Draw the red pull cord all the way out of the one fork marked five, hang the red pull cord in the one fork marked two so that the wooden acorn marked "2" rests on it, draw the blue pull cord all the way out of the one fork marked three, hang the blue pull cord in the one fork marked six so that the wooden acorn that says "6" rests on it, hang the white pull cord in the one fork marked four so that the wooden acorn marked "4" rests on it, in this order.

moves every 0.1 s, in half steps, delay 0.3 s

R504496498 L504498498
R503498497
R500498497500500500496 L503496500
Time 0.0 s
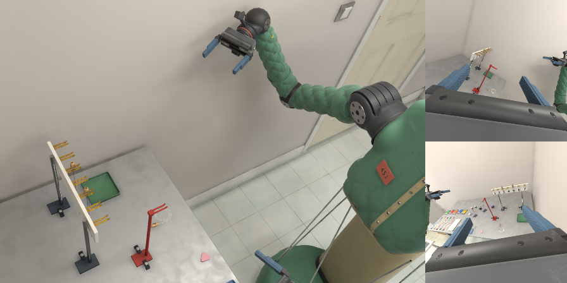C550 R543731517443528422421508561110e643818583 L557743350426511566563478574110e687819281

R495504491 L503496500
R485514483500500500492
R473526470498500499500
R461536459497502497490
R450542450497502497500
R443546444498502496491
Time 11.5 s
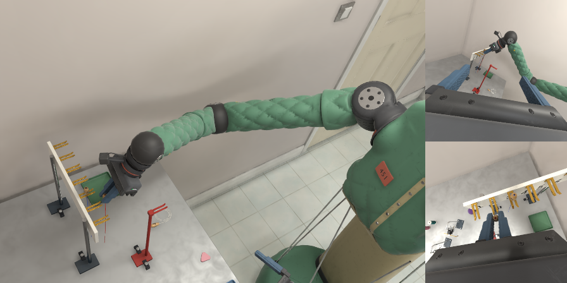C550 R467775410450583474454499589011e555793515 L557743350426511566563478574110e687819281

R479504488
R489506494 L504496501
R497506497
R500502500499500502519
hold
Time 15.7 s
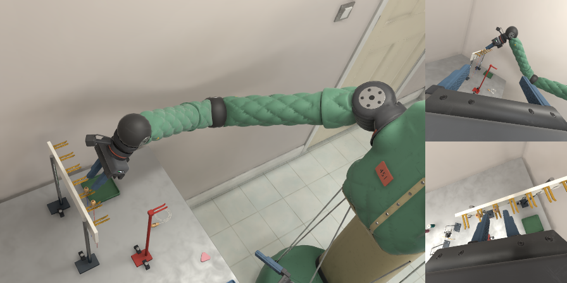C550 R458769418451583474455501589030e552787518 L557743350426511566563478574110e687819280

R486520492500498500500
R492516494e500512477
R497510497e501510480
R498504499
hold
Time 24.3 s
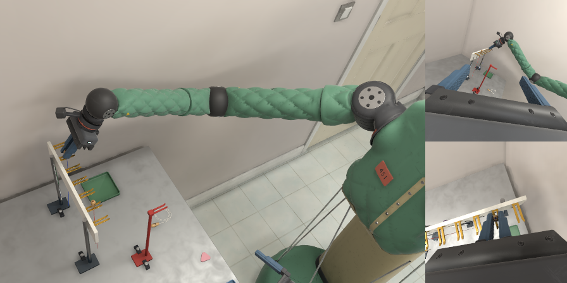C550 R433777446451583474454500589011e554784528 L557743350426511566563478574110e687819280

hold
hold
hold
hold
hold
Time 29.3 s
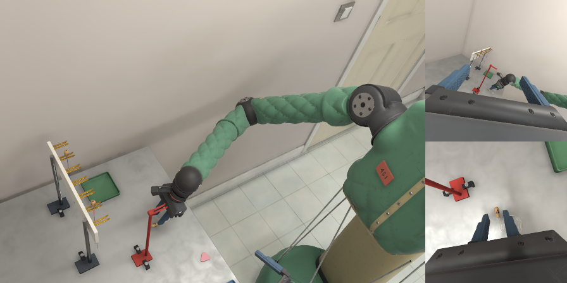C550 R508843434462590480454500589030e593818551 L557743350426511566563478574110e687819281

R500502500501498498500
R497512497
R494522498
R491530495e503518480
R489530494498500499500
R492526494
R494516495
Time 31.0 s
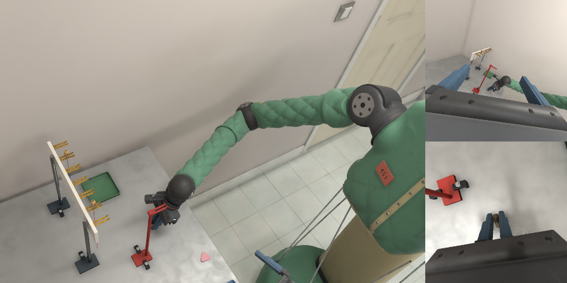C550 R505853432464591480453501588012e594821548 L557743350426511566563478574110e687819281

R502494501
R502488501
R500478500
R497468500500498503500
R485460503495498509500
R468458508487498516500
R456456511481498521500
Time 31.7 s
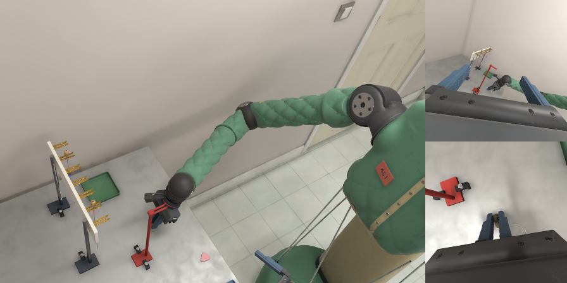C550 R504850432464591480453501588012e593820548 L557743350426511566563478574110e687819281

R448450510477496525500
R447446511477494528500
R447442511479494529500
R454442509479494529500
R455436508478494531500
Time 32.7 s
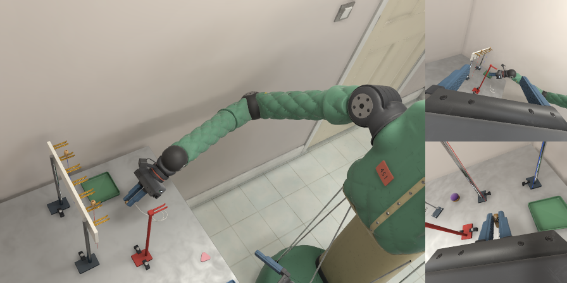C550 R480823437434555449443507582012e597816559 L557743350426511566563478574110e687819281

R468426505478494531500
R469424503479496532500e493504489
R470426502481496531500e487502487
R472424500479496529500e485506477
R473422499478496531500e485514467
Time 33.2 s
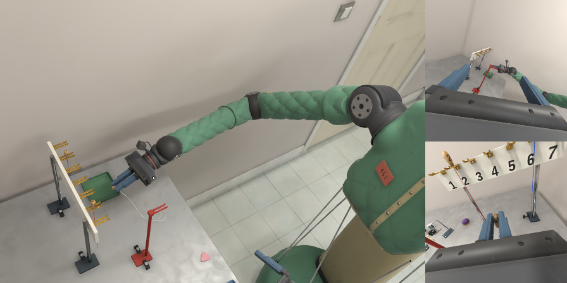C550 R469804439425523437437506577012e599817560 L557743350426511566563478574110e687819281

R475424496479498532500e480512464
R476426491481498531500e472504465
R477428484479496529500e464496466
R479436478480496528500
R484454475487500520500
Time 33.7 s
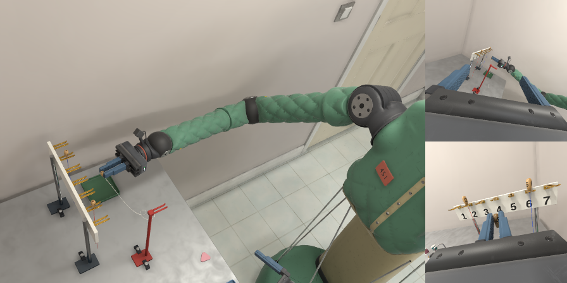C550 R461784438426489434433502574012e597819555 L557743350426511566563478574110e687819280

R491468472492500514500
R498480478
R499488489497500503500e484498482
Re490498487
hold
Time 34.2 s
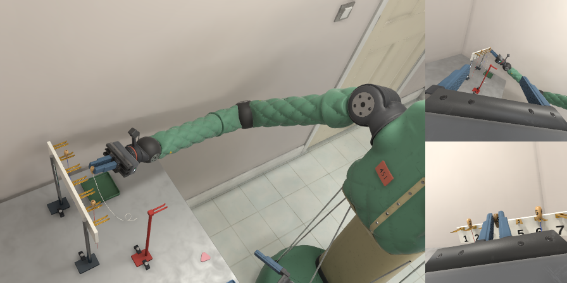C550 R456771432431466436432499573012e589818547 L556743350426511566563478574110e687819280

hold
R504498498
hold
hold
hold
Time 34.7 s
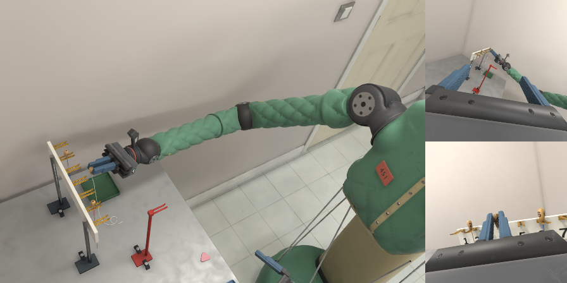C550 R456771432432466436432500573012e589818545 L557743350426511566563478574110e687819280

hold
hold
R506496499
hold
hold
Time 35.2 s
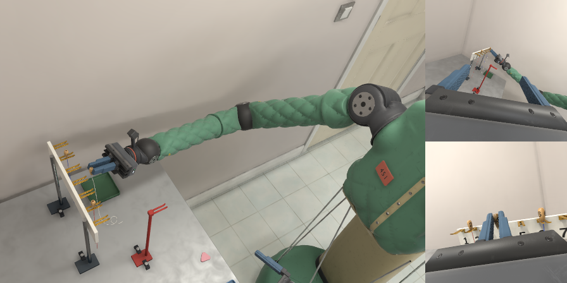C550 R456771431431466436432500573012e589819545 L557743350426511566563478574110e687819280

hold
hold
hold
hold
hold
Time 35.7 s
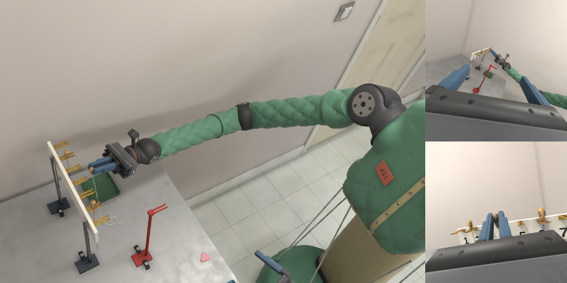C550 R456771431431466436432500573012e589819545 L557743350426511566563478574110e687819281

R501496498
R497496495
R490496490
R484496485
R477498481
R475500480
R481502485
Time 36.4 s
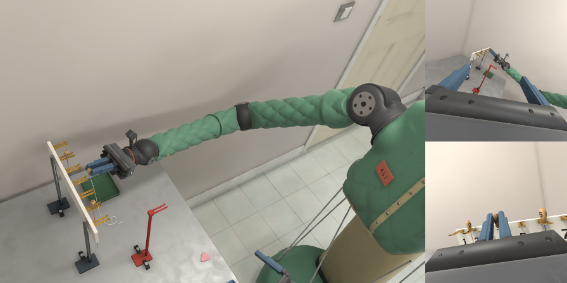C550 R454771430432466436432500573012e587818544 L557743350426511566563478574110e687819281

R493506492e482492488
R500506497e489496491
R503502500500500500518e491496492
R503498500e489494494
Re489494494
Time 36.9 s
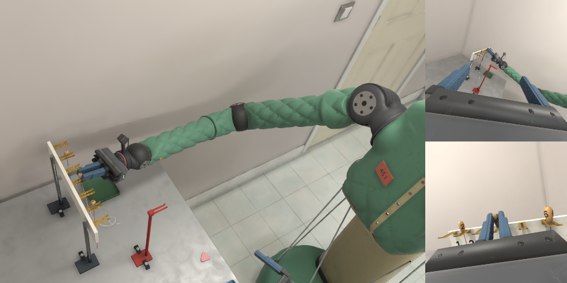C550 R449773427431466436432500573012e583816541 L557743350426511566563478574110e687819280

hold
hold
R504496498
hold
hold
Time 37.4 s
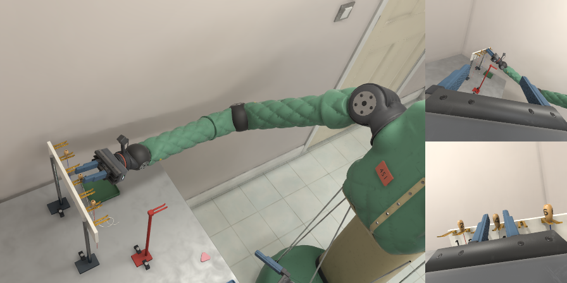C550 R448774427432466436432500573030e583816541 L557743350426511566563478574110e687819280

hold
hold
hold
R504494501
R507494503
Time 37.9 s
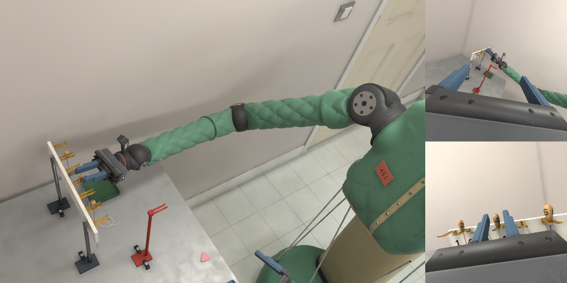C550 R448774427431466436432500573030e583816541 L557743350426511566563478574110e687819280

R517490511
R526486518
R540478527
R554468535
R563458540
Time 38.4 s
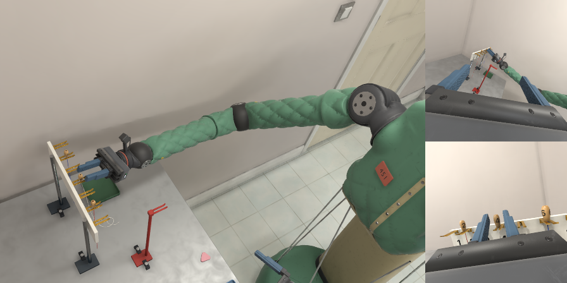C550 R450773428431466436432500573030e584816542 L557743350426511566563478574110e687819280

R566452540
R564454539
R558458534
R544466522
R532476515e508492519
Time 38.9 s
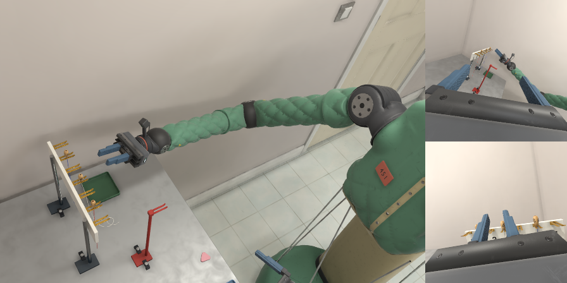C550 R465763439431466436432500573030e595821550 L557743350426511566563478574110e687819280

R519486508e499488514
R510490503e495492503
R506494499e493496497
Re493498497
hold
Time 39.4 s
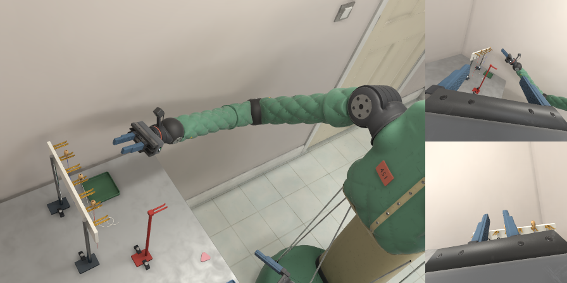C550 R474758444431466436432500573030e601822556 L557743350426511566563478574110e687819281

R503496500
hold
hold
hold
R504496498
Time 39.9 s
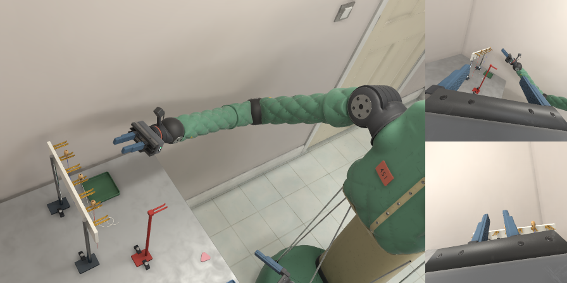C550 R474757445431466436432500573030e602822556 L557743350426511566563478574110e687819280

hold
hold
hold
hold
hold
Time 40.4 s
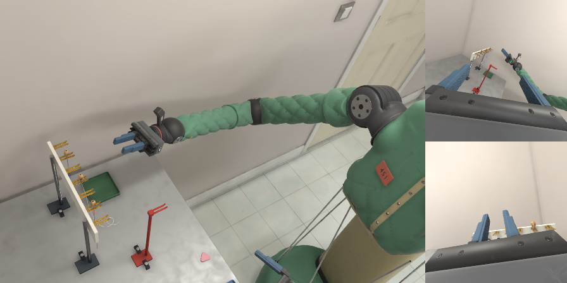C550 R474757444431466436432500573030e602822556 L557743350426511566563478574110e687819280

done
